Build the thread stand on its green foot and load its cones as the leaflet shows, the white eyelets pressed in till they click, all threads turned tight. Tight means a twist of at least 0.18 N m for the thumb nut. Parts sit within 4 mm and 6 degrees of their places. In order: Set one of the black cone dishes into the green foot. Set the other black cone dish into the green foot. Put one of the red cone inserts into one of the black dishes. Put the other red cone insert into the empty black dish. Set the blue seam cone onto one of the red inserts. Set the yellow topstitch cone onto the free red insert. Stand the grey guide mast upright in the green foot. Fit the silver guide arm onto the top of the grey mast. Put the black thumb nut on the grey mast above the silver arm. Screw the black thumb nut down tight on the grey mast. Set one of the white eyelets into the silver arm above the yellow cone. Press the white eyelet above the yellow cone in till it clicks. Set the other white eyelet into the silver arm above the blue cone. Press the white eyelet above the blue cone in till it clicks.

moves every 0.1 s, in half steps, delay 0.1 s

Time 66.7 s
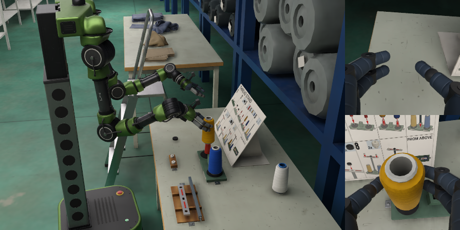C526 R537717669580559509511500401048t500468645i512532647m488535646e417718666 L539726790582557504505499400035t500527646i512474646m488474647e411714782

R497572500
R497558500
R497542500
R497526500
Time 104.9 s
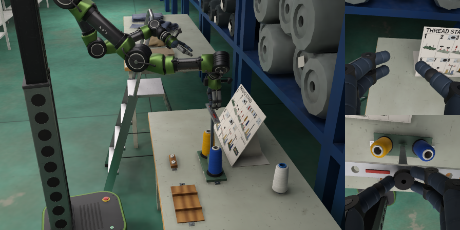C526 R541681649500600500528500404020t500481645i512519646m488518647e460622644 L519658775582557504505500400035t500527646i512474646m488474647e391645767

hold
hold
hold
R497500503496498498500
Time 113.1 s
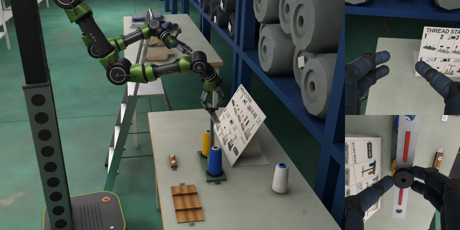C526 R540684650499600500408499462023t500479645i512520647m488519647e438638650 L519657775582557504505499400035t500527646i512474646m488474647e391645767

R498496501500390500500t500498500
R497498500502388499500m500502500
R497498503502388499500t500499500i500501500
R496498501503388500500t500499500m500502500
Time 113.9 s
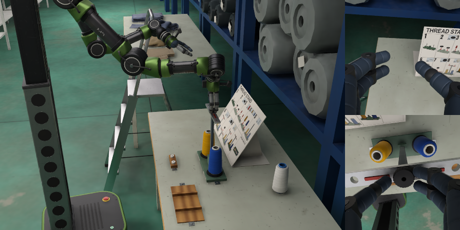C526 R540684650501600499518499402030t500476645i512523646m488523646e455626644 L519657775582557504505500400035t500527646i512474646m488474647e391645767

hold
R496498501
hold
hold
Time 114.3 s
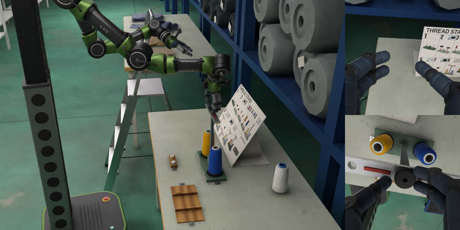C526 R540684650500600500541500409030t500476645i512523646m488523646e461620644 L519657775582557504505499400035t500527646i512474646m488474647e391645767

R497498500500488500500t500503500i500496500m500497500
R497498500500480500500t500504500m500496500
Rt500504500i500496500
R498498501500504500500m500499500
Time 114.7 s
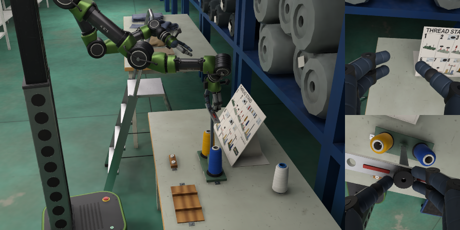C526 R540684650500600500547500412025t500478645i512520646m488520646e462619644 L519657775582557504505499400035t500527646i512474646m488474647e391645767

R498498501499546498500t500510497i500493498m500493498
R498498501499586498500t500517493i500487495m500487496
R497498500500614500500t500518492i500486495m500486495
R497498500502622499500t500516493i500486495m500486495
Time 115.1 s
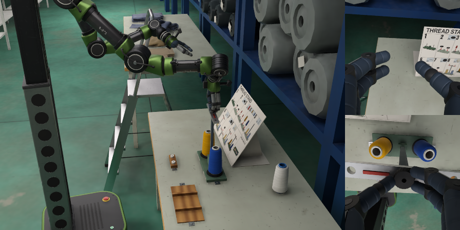C526 R540685650500600499518499402020t500482644i512519646m488519646e459623644 L519657775582557504505499400035t500527646i512474646m488474647e391645767

R498496501502624499500t500514495m500487496
R497496503502626499500
R497496503502626499500i500487496m500488496
R498496501500626497500t500514495
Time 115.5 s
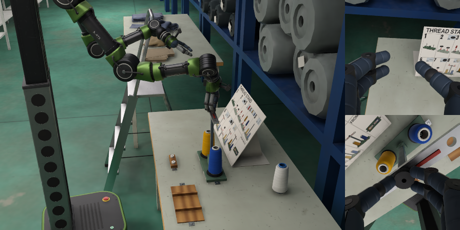C526 R541685649499600500445499417019t500482644i512518646m488518646e447633645 L519657775582557504505500400035t500527646i512474646m488474647e391645767

R498498501499624498500t500513495i500488496m500489496
R498496501499618498500t500512495i500489496
R500496500500582497500t500512496m500490497
R500496500500542497500t500511496i500490497
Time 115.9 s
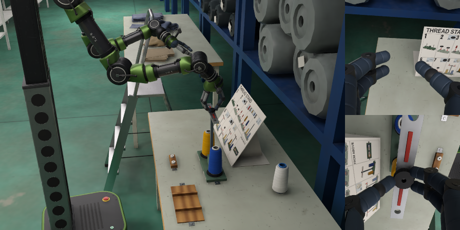C526 R541685649499600500403499476019t500482644i512518646m488518646e438638649 L519657775582557504505499400035t500527646i512474646m488474647e391645767

hold
Rm500491497
hold
R496496501500498500500t500508498i500493498m500493498
R497496503500484500500t500503499i500497499m500498499
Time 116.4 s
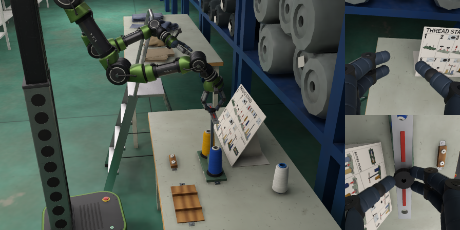C526 R541685649500600500401500486020t500481645i512518646m488518646e437639650 L519657775582557504505499400035t500527646i512474646m488474647e391645767

R497494503500466500500t500499500i500501500m500501500
R496494501500436500500t500498500i500502500m500502500
R496492501500412500500t500498500i500503500m500503500
R496494501500396500500
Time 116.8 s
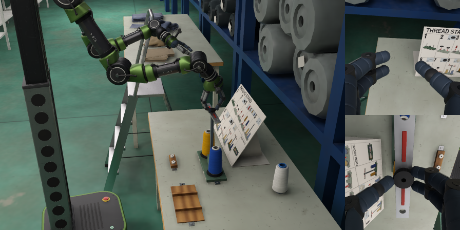C526 R541684650500600500405499468024t500479645i512520647m488520646e438638649 L519657775582557504505499400035t500527646i512474646m488474647e391645767

R497496503500390500500
R498498501502388499500t500499500i500501500
R498498501502388499500i500501500m500501500
R497498500502388499500t500498500
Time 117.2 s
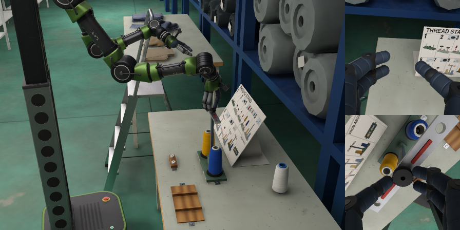C526 R540684650500600499444499417027t500478645i512522647m488522646e445634646 L519657775582557504505499400035t500527646i512474646m488474647e391645767

R496500501500388500500i500501500
R496502501501388502500
R494500502501396502500
R495498504501428502500
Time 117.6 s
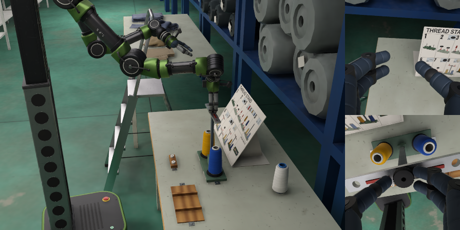C526 R540684650500600499510499400030t500476645i512523647m488523646e456626644 L519657775582557504505499400035t500527646i512474646m488474647e391645767

R495498504500464500500
R496498501m500501500
R497498500500498500500
hold
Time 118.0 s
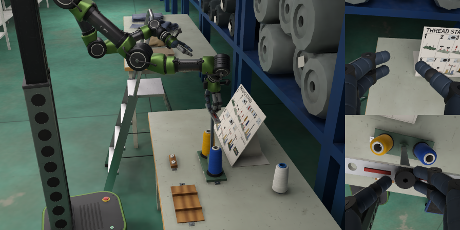C526 R540685650500600500541500409030t500476645i512523647m488523646e461621644 L519658775582557504505499400035t500527646i512474646m488474647e391645767

hold
hold
hold
hold
hold
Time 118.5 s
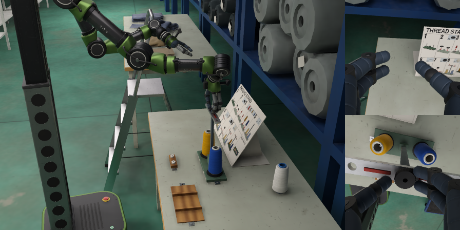C526 R540685650500600500541500409030t500476645i512523647m488524646e461620644 L519657775582557504505499400035t500527646i512474646m488474647e391645767

R497498500
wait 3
R496498501500488500500t500503500i500496500m500496500
R496496501500480500500t500504500i500495500
Rt500504500m500496500
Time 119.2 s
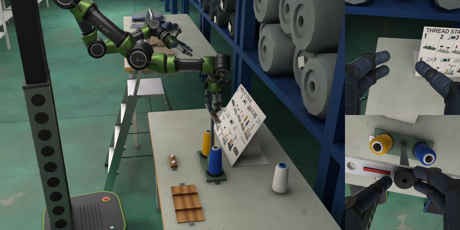C526 R540685650500600500544500410027t500477645i512522647m488522646e462620644 L519657775582557504505499400035t500527646i512474646m488474647e391645767

R497498500500502500500i500498499
R498498501499544498500t500509497i500492497m500493498
R497498500499586498500t500517493i500486495m500488496
R497498500500614500500t500517492i500486495m500487495
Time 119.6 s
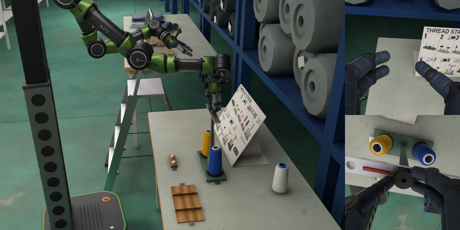C526 R541685650500600499535499406021t500480645i512519646m488519646e462620644 L519658775582557504505499400035t500527646i512474646m488474647e391645767

R497496500502624499500t500517493i500485495m500487495
R498496501502626499500t500516494
R497496503502626499500i500484495
R498496504502624499500m500486496
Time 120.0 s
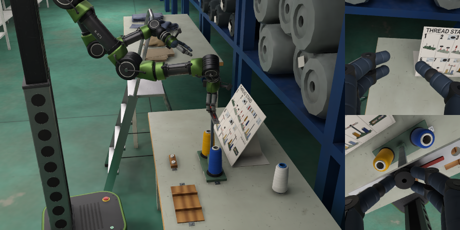C526 R541685649500600499461499408020t500482644i512519646m488518646e449631645 L519657775582557504505500400035t500527646i512474646m488474647e391645767

R498496501500624500500
R498496501499624498500
R498496501499618498500t500515494i500486495m500489496
R498496501500582497500t500514495i500487496m500490496
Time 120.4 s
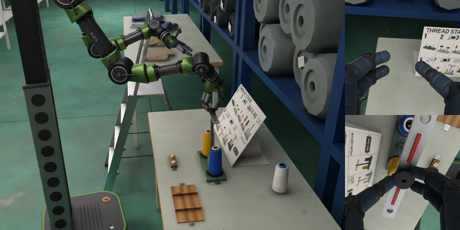C526 R541685649499600500408499460020t500481644i512519646m488518646e440637648 L519657775582557504505499400035t500527646i512474646m488474647e391645767

R498496501500542497500t500513495i500488496m500491496
Rt500510497i500490497m500493497
Rt500507498i500492498m500495498
Rm500494498
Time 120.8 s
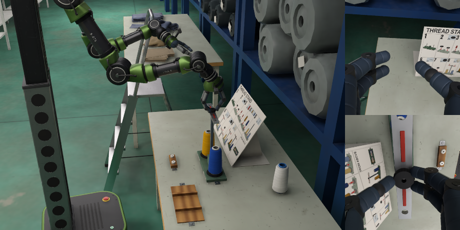C526 R541685649500600500401500486021t500481645i512519646m488518646e437639650 L519657775582557504505499400035t500527646i512474646m488474647e391645767

Rt500508497
hold
hold
R496496501
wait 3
R497494500500486500500t500504499i500496499m500497499
R497494503500466500500t500501500i500499500m500499500
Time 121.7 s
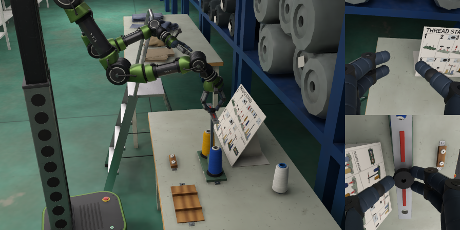C526 R541685649500600500401500486021t500480645i512519647m488518646e437639651 L519657775582557504505499400035t500527646i512474646m488474647e391645767

R496492501500436500500t500499500i500501500m500502500
R497492503500412500500t500497500i500503500m500503500
R497494500502396499500
R498496501502390499500
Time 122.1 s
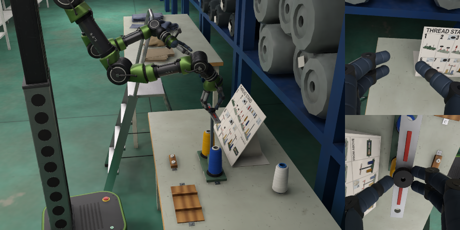C526 R540684650499600499411499455025t500478645i512521647m488520646e439638649 L519657775582557504505499400035t500527646i512474646m488474647e391645767

R497498500502388499500i500502500m500502500
R497498503500388500500
R496500501500388500500t500499500
R496500501500388500500m500501500
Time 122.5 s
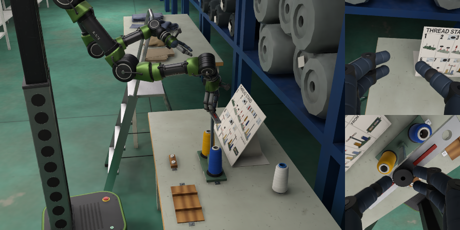C526 R540684650500600499459499409029t500477645i512523647m488522646e447633645 L519657775582557504505499400035t500527646i512474646m488474647e391645767

R496500501501388502500
R496500501501394502500
R497498503503426500500
hold
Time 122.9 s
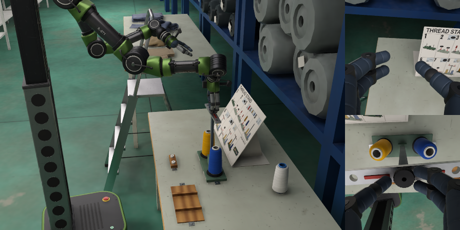C526 R540685650500600499526499403030t500476645i512524647m488523646e458623644 L519657775582557504505499400035t500527646i512474646m488474647e391645767

R496498501500490500500
hold
hold
hold
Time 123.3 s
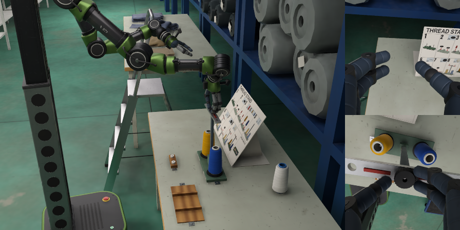C526 R540685650500600500541500409030t500476645i512524647m488523646e461621644 L519657775582557504505499400035t500527646i512474646m488474647e391645767

R498498501500488500500t500503500i500495499m500497500
R500498500500480500500t500504500m500496500
Rm500496500
R497498500500504500500m500498500
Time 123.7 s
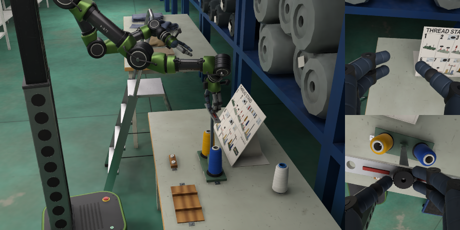C526 R540685650500600500546500411026t500478645i512521647m488521646e462619644 L519657775582557504505499400035t500527646i512474646m488474647e391645767

R496498501500546500500t500509497i500492498m500494498
R497498500499586498500t500510496i500491497m500493497
R497498500500614500500t500507498i500493498m500495499
R497496503500622500500t500507497i500492497m500495498
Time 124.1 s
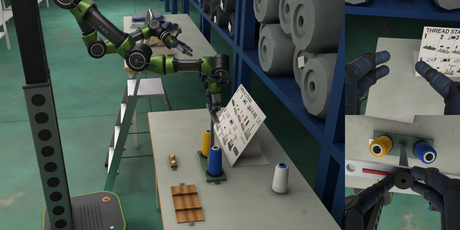C526 R540685650500600499526499404021t500481644i512519646m488518646e459623644 L519658775582557504505499400035t500527646i512474646m488474647e391645767

R497496503502624499500t500509497i500490497m500494498
R497496503502624499500t500511496i500489496m500492497
R498496501500626497500t500513495i500488496m500491497
R498496501499626498500t500515494i500486495m500490496
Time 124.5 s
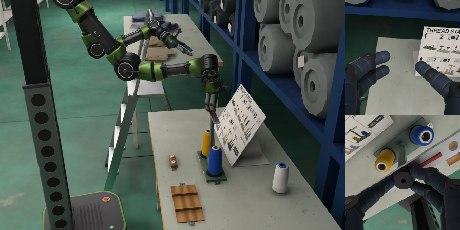C526 R541685649499600500453499412020t500481644i512519646m488518646e447633645 L519657775582557504505500400035t500527646i512474646m488474647e391645767

R498496501499626498500m500489496
R498496501500618497500t500516494i500485495m500488496
R500496500500582497500i500484495
R498496501500542497500
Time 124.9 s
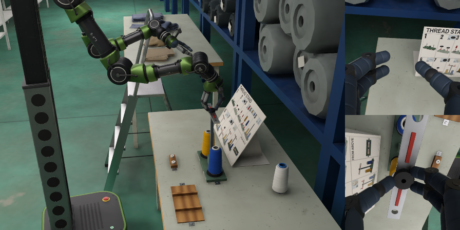C526 R541685649499600500405499468019t500482644i512519646m488517645e438638649 L519657775582557504505499400035t500527646i512474646m488474647e391645767

Rt500513495i500487495m500491497
Rt500510497i500490497m500494498
Rt500509497
R497496500500496500500t500507498i500493498m500496499
